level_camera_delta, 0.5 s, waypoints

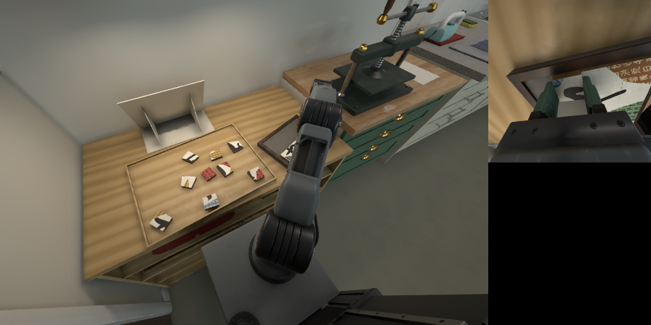R 308 624 684, 0 100 0, 64 0 -77, 42. Base. Head -27 54. Camera 666, 0 81 59, 100 0 0

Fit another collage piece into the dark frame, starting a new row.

R502492500500500500515 B500500500
